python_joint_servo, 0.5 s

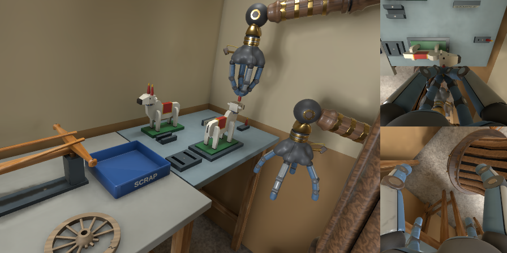R joints 49 22 -117 113 20 -102 -68, 339 57 787, 0 -1 -100, -79 62 0, 195, tips 0 -110 179, 109 0 179, 0 109 179, -109 0 179. L joints -58 93 106 124 -84 -75 114, 547 237 1063, -1 1 -100, 100 3 -1, 3, tips 0 11 179, 11 0 180, 0 -11 180, -11 0 179. Torso joints 468. Base. Camera -377 456 1273, 92 -3 -39, 2 -99 11
right.servo_j([0.863, 0.386, -2.043, 1.974, 0.344, -1.782, -1.189])
right.gripper.move(0.195)
right.move_thumb(0.000, -0.110, 0.179)
right.move_index(0.109, 0.000, 0.179)
right.move_middle(0.000, 0.109, 0.179)
right.move_ring(-0.109, 0.000, 0.179)
left.servo_j([-1.006, 1.619, 1.846, 2.172, -1.458, -1.314, 1.996])
left.gripper.move(0.003)
left.move_thumb(0.000, 0.011, 0.179)
left.move_index(0.011, 0.000, 0.180)
left.move_middle(0.000, -0.011, 0.180)
left.move_ring(-0.011, 0.000, 0.179)
torso.move(0.468)
base.move(0.000, 0.000, 0.000)

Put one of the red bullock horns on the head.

left.servo_j([-1.004, 1.603, 1.865, 2.165, -1.434, -1.306, 1.996])
left.gripper.move(0.000)
left.move_thumb(0.000, 0.006, 0.176)
left.move_index(0.003, 0.000, 0.175)
left.move_middle(0.001, -0.003, 0.176)
left.move_ring(-0.006, 0.000, 0.176)
